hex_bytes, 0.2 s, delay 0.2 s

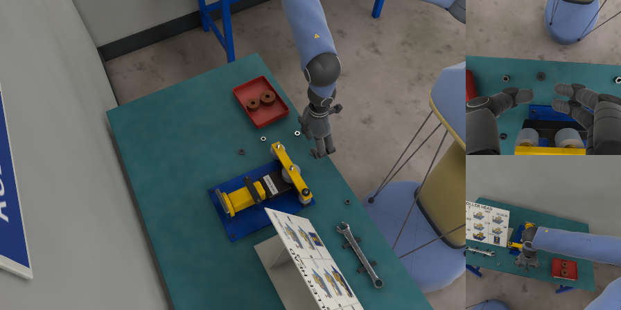R 172 1103 680, 1 100 0, 41 -1 -91, 31, tips 0 -27 158, 15 27 160, -15 26 160. Base. Camera 1182, -7 86 51, 100 8 0

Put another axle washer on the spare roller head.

80E7FF816800800800CA9800800800800800800800800800800800800
